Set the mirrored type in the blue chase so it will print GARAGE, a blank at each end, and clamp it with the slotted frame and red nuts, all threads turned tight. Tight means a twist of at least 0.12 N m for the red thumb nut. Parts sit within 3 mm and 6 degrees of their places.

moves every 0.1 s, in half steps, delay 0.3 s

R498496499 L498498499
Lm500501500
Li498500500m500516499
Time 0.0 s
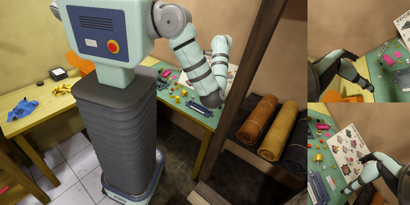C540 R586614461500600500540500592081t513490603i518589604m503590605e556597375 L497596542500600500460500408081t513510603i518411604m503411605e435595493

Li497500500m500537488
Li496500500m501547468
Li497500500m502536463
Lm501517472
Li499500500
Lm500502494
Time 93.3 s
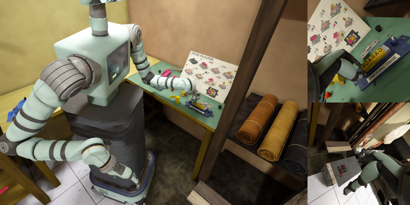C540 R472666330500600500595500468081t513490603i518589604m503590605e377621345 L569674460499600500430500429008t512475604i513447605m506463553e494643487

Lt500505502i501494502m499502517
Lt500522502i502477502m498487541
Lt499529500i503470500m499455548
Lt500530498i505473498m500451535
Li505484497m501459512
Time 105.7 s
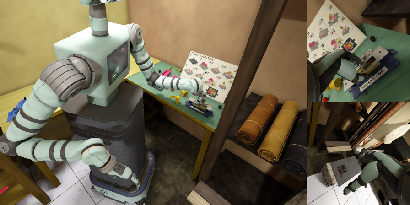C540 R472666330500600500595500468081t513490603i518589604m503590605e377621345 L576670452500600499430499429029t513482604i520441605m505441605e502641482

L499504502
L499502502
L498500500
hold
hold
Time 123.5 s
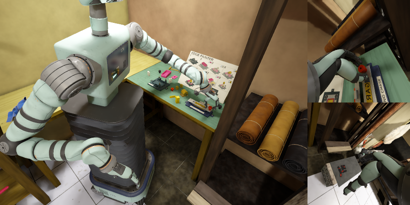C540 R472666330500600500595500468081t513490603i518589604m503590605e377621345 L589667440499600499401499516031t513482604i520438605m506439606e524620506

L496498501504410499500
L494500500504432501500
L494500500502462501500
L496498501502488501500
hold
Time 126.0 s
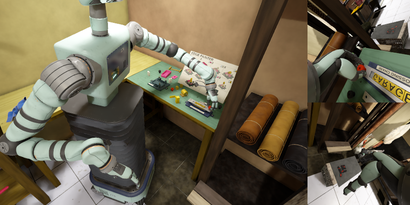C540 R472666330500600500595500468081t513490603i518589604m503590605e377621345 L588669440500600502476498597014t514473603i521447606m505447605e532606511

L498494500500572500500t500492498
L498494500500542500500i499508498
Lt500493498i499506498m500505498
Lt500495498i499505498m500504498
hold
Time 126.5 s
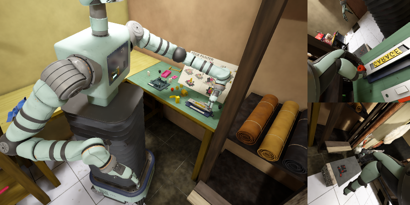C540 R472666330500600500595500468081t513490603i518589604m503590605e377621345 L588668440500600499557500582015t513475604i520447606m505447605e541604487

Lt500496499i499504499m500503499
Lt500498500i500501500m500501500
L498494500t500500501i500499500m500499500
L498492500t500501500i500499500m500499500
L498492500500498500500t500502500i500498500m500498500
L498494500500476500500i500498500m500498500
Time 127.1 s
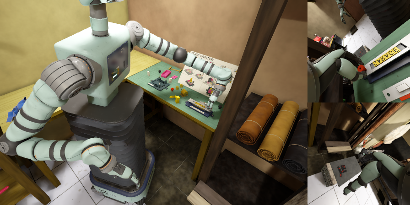C540 R472666330500600500595500468081t513490603i518589604m503590605e377621345 L588668440500600500558500582017t513476604i521447606m505447605e541604486

L498496500500448500500t500505500i500494500m500495500
L499498502500422500500t500505500i500494500m500494500
L499498502500402500500
L497498503500394500500
L497498503500394498500
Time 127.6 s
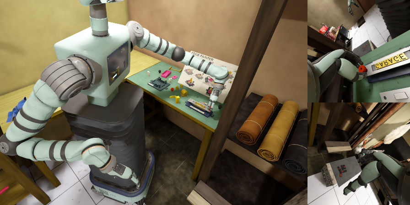C540 R472666330500600500595500468081t513490603i518589604m503590605e377621345 L589668440500600501533499594025t513480604i521442606m505442606e539605493

L496498499498398499500i499500500
L495498495498402499500e471528518
L497498497498400500500
L500496500500394498500
L500496502500390498500
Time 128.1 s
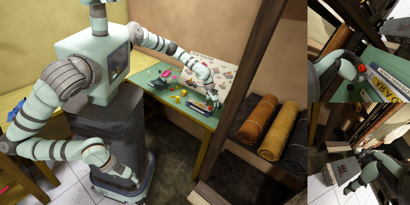C540 R472666330500600500595500468081t513490603i518589604m503590605e377621345 L588668440499600502440498580031t513483604i520439606m505439606e531605513

L500496502501390498500
L500496500501392498500
L500498500502392500500
L498500500504404501500
L494498501504424501500
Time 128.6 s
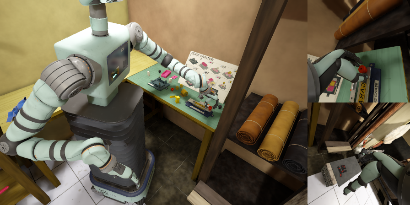C540 R472666330500600500595500468081t513490603i518589604m503590605e377621345 L589667440500600499402499481031t513483604i520439606m505439606e523624498

L494498501504452499500
hold
hold
L496498501500500502500
L498498500
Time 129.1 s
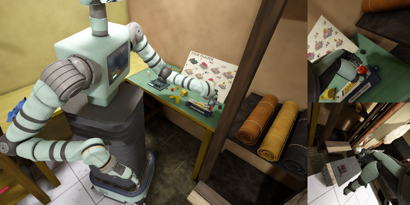C540 R472666330500600500595500468081t513490603i518589604m503590605e377621345 L589667440500600500429500430031t513483604i520439606m505439606e520631478

Lt500499500i500502500m500502500
L498500500t500495500i500506500m500506500
L499502502
L499502502t500495500i500506500m500506500
Lt500496500i500504500m500505500
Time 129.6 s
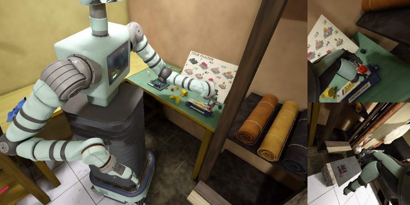C540 R472666330500600500595500468081t513490603i518589604m503590605e377621345 L588668440500600500429500429028t513481604i520441606m505441606e520631477

L498498500500520500500t500496500
L500496500500548500500t500498499i500503499m500502499
L500496502498574500500t501485495i499509497m500507496e517472593
L499498502498594500500t502475490i498514495m500512494
L499498502498604500500
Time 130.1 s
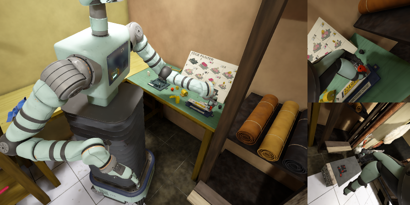C540 R472666330500600500595500468081t513490603i518589604m503590605e377621345 L588668440500600501421500438018t513477605i520446606m505447606e520631479

L499496502498608500500
L498496500498608500500t502478492
L498498500499608502500t501480493m499510496
L498496500499606502500t501482494i498510497m499509497
L499496502498604500500t501485495i499509497m499508497
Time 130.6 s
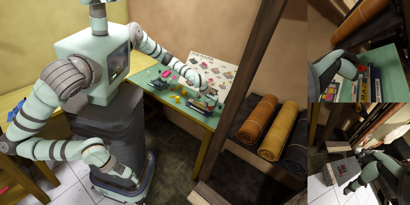C540 R472666330500600500595500468081t513490603i518589604m503590605e377621345 L588669440500600501407500536014t513474604i520448605m506448605e525616509

L501496504498602500500t501487496i499508498m500507498
L500496502498604500500t501489497i499507498m500506498
L500496500498608500500t500490498
L500496500498608500500t500491498
L498496500498596500500t500492498i499507498m500505498
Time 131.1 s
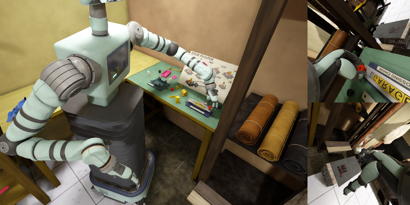C540 R472666330500600500595500468081t513490603i518589604m503590605e377621345 L588669440500600501480499598015t514474604i520447606m505447605e533605509

L498496500500580500500t500493498i499506498
L498496500502552501500t499494498m500504498
L498496500502520501500t499495498
Lt499494498
Lt500490497i499506498m500505498
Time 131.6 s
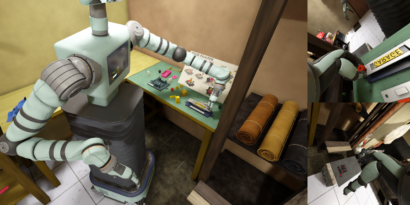C540 R472666330500600500595500468081t513490603i518589604m503590605e377621345 L588668440500600500556500583015t514475604i520447605m505447605e541604487

L499496502500500500500t501486496i499508498m500507498
Lt500493498i499504499m500503499
L498494500t500501500i500499500m500500499
L498492500t500502500m500499500
Lt500502500i500498500m500498500
L498494500500482500500t500502500i500498500m500498500
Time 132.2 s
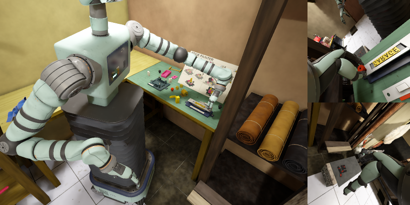C540 R472666330500600500595500468081t513490603i518589604m503590605e377621345 L588668440500600500558500581016t513475604i520447606m505447605e542603485

L498494500500456500500t500504500i500497500m500497500
L499496502500430498500t500505500i500494500m500494500
L499498502500408498500e467506597
L499498502500396500500m500496500
L499498502500392500500
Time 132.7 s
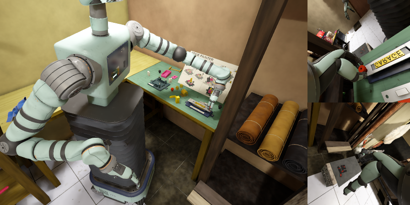C540 R472666330500600500595500468081t513490603i518589604m503590605e377621345 L589668440500600501537499593023t513479604i520444606m505444605e538605497

L496498499498394499500
L493498496498400499500e471520526
L495496497498402499500
L500496500500396498500
L502496500500392498500
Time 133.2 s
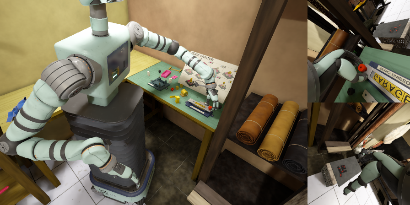C540 R472666330500600500595500468081t513490603i518589604m503590605e377621345 L589668440500600502452498588031t513482604i520439606m505439605e533602513

L502496500500390498500m501500500
L500496500501390498500
L499498502504392499500
L496498501504400499500
L496498499502416500500
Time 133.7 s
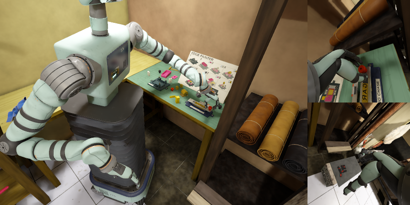C540 R472666330500600500595500468081t513490603i518589604m503590605e377621345 L588668440499600499400499508031t513482604i520439606m505439605e526618505

L496500499502444501500
L496500501504474501500
hold
hold
L496502501t499499501i500504500m500502500
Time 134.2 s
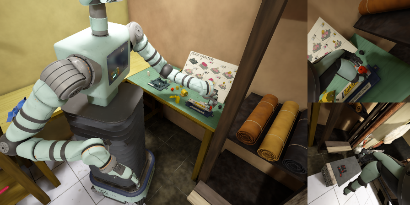C540 R472666330500600500595500468081t513490603i518589604m503590605e377621345 L589668440500600499427499432031t513483604i520439606m506439605e522629481

L498504500t499496501i500506500m500505500
Li500506500
L499498502498504500500t500494500i500506500m500505500
L499496502498528500500i500502500
L498496500500556500500t501489497i499506498m499505498e513482569
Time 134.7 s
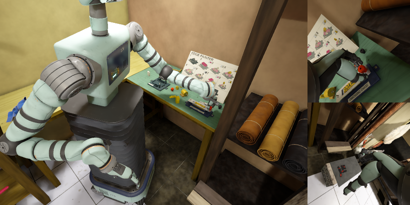C540 R472666330500600500595500468081t513490603i518589604m503590605e377621345 L588668440500600500429500430028t513482605i520442606m506441605e522629479

L499498502500580500500t502480493i498511496m499509496
L499498502500598500500t502479492i498511496m499509496
L499496502499606502500t502479492m500509497
L499496502499608502500t501478491i498511496m500509496
L499496502498610500500t501479492e522428569
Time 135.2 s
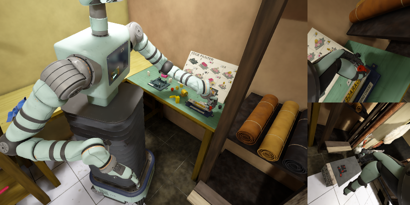C540 R472666330500600500595500468081t513490603i518589604m503590605e377621345 L588669439500600500408500462015t513475604i520448605m505447604e524626492

L498498500498608500500t501481492
L499496502499604502500t501482494i498510497m500508497
L500496502499600502500t501484494i498509497m500507497
L503496503498600500500t501485495
L502496501498604500500
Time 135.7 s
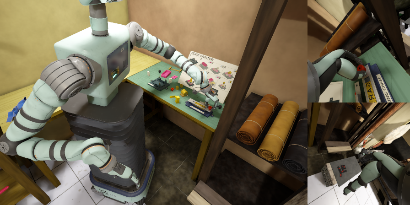C540 R472666330500600500595500468081t513490603i518589604m503590605e377621345 L588669440500600501420499559014t513474604i520448605m505447604e529608513

L500496500498608500500
L500496500498606500500
L500494500498592500500t500483494i499511496
L498494499498574500500m500508497
L498494499500546500500
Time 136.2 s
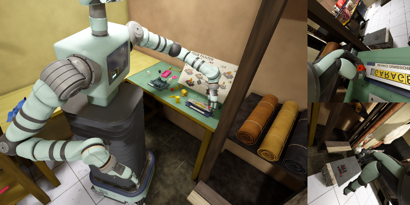C540 R472666330500600500595500468081t513490603i518589604m503590605e377621345 L588669440500600501505499600015t514474604i520447605m505447604e536604504

L498494499502518500500t500483494i498510497
Lt500484495i498509498m499507498
Lt499489496i498506498m499505498
Lt499490497
Lt499491497m500504498
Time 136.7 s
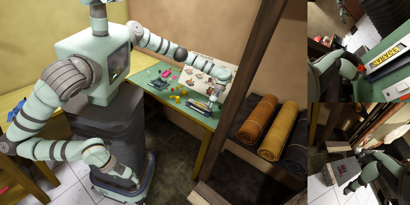C540 R472666330500600500595500468081t513490603i518589604m503590605e377621345 L588669440500600500558500582014t513474604i521448605m506447604e542603486

Lt499490497i499506498
L499494496t500487496i499507498
Lt500483495i499509498m500506498
Lt501480493i498510497m500508497
hold
Lt500482494m500507498
Lt500489497i499506498m500504499
Lt500498500i500501500m500501500
L500492498t500501500i500499500m500499500
Li500498500m500498500
L498492499500490500500t499501499i500498499m500497499
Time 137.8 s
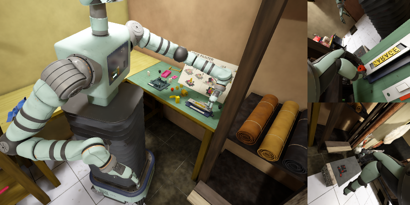C540 R472666330500600500595500468081t513490603i518589604m503590605e377621345 L588669440500600500558500582015t513475604i520448605m505447605e542603486

L498494500500464500500t499502500i500497500m500497500
L499496502500438500500t500505499i500492500m500494500
L499496502500414500500t500505500
L497498503500398498500i499495500
L497498503500394498500t500501500m500498500e475480579
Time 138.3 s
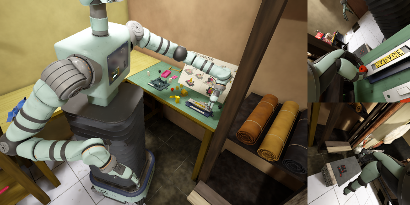C540 R472666330500600500595500468081t513490603i518589604m503590605e377621345 L589668439500600501541499591022t512479604i521445605m505444605e540604495

L498498500498398499500
L496498499498404499500e482500534
L495498497498408500500e472538513
L500496498500402498500
L502496501500394498500
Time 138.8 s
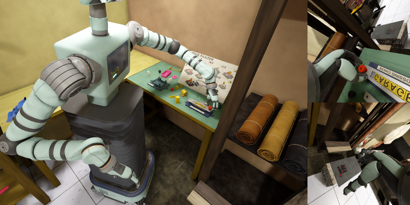C540 R472666330500600500595500468081t513490603i518589604m503590605e377621345 L589668440500600502458498591031t512483604i520438605m505439605e534600512

L500496502500390498500
L500496502501390498500
L500496502504392499500
L498498500504394499500
L496498501504408499500
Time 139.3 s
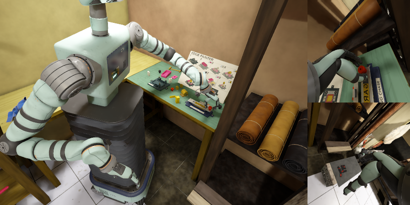C540 R472666330500600500595500468081t513490603i518589604m503590605e377621345 L588668439499600499402499518031t512482604i520438605m505439605e528614508

L494500501502428501500e489524416
L494500501502458501500
hold
hold
hold
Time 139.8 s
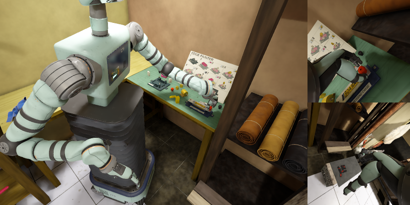C540 R472666330500600500595500468081t513490603i518589604m503590605e377621345 L589667439500600499425499434031t512482604i520438605m505439605e524627483

hold
hold
L499498502
L499500504
hold
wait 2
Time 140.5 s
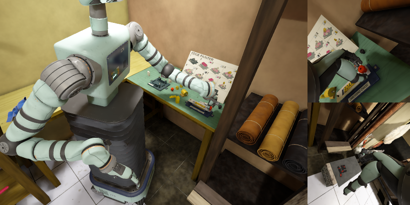C540 R472666330500600500595500468081t513490603i518589604m503590605e377621345 L588668439500600500429500430031t512482604i520438605m505439605e524627481

L500498500t500495500i500505500m500504500
L500502500
Li500505500
L499498502500504500500t500497500i500505500m500504500
L499496502500526500500t500497500i500505500m500504500
L499498502500554500500t500497501m500504501
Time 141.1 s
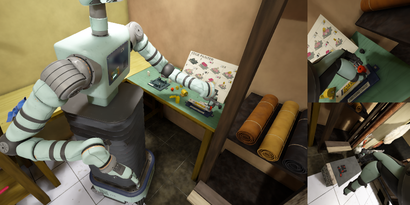C540 R472666330500600500595500468081t513490603i518589604m503590605e377621345 L589669439500600500429500430024t513479604i520442605m505442605e524627481

L499498502500580500500t500501500i500501500m500499500
L499498502498598500500t501487496i499507498m500505498e518448605
L497498503498606500500t503474489i498513495m499511494
L499498502498610500500t503471487i498514494m499513494
L499498502499610502500t502473488i498514494
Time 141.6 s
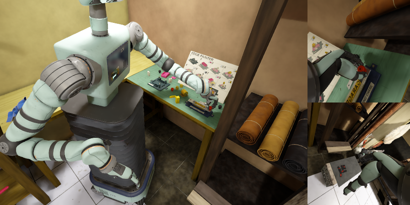C540 R472666330500600500595500468081t513490603i518589604m503590605e377621345 L589669439500600501402500480017t513476604i520447605m505446605e527620499

L499496502499608502500t501474489m500512495
L499496502498600500500t500475489i498513495e532428519
L501496504498592500500t500477490i498512496m500511496
L503496505500590500500t499479491i498511496m500510496
L503496503500594500500t499481493i498510497m500509497
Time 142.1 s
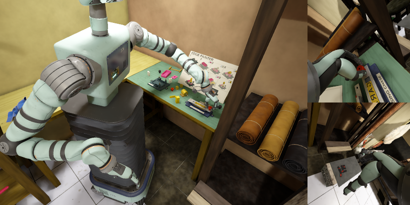C540 R472666330500600500595500468081t513490603i518589604m503590605e377621345 L588669439499600501426499567013t515473604i520449604m504447604e530606513

L502496501498600500500t498485495i498509497m501508497
L502496501496604501500t497486495
L502496500499598502500t497487496i499508498m500507498
L501494498500584500500t497488496m500506498
L500494498500558500500
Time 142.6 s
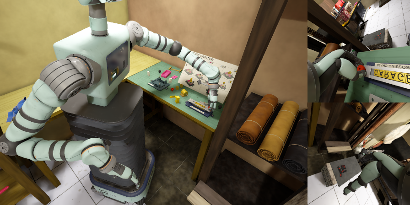C540 R472666330500600500595500468081t513490603i518589604m503590605e377621345 L588669440500600500517500599014t514474604i520448605m505447605e538603501

L500496498500528500500t497488496i498507497
Lt497489497
Li499506498
Lt498486496i499507498
Lt499492498i499504499m500504499
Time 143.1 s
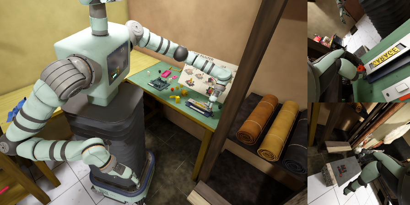C540 R472666330500600500595500468081t513490603i518589604m503590605e377621345 L588669440500600500558500582015t513474604i520448605m506446605e542602486

L500494498t500499500i499500500m500501500
Lt500501500i500499500m500499500
Lt500502500i500498500m500498500
Li500498500m500498500
Lt500502500i500498500m500497500
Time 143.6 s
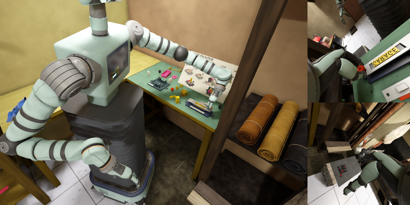C540 R472666330500600500595500468081t513490603i518589604m503590605e377621345 L588669440500600500558500581017t513476605i520447605m506445605e542602486

Lt499506500i500493500m500495500
hold
hold
hold
hold
hold
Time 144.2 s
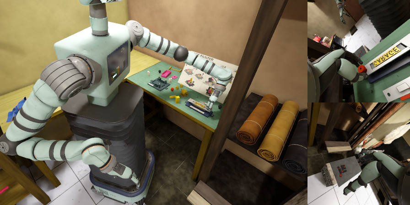C540 R472666330500600500595500468081t513490603i518589604m503590605e377621345 L588668440500600500558500581030t513482605i520440606m506440605e542602486

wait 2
L498496500500488500500
L500496500500462500500
L500496502500434500500
L499498502500410500500e473498596
L497498503500398500500
L497498503500398498500
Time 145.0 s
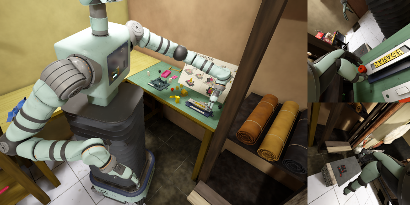C540 R472666330500600500595500468081t513490603i518589604m503590605e377621345 L589668439500600500546499589032t513483605i520439606m506439605e541602491

L498496500500402498500
L495496497498412499500e489488530
L495496495496418499500e471536518
L498498499498412499500e463568499
L500498502500398498500
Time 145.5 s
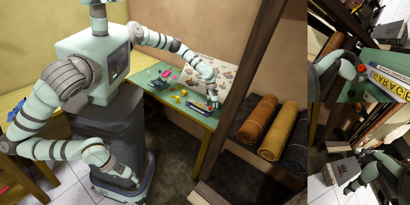C540 R472666330500600500595500468081t513490603i518589604m503590605e377621345 L589669440500600502458498591032t513483605i520439606m506439605e536598511

L503496503500392498500
L502496501501392498500
L500498500502390500500
L498496500502390500500
L496498501504404499500
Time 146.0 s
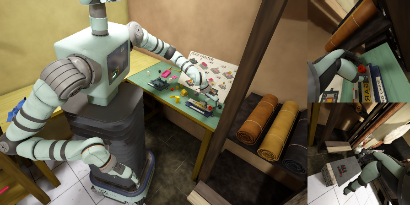C540 R472666330500600500595500468081t513490603i518589604m503590605e377621345 L588668440499600499403499524032t513483605i520439606m506439605e528612509

L496498501504422499500e492530411
L496500501502450501500
L496500501502480501500
hold
hold
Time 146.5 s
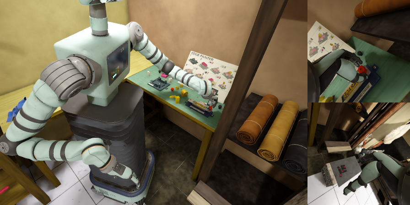C540 R472666330500600500595500468081t513490603i518589604m503590605e377621345 L589668439500600499426500433032t513483605i520439606m506439605e525626483

Lt500496500i500504500m500504500
Lt500494500i500506500m500505500
Lm500505500
Lt500495500i500506500m500505500
Lt500496500i500506500m500505500
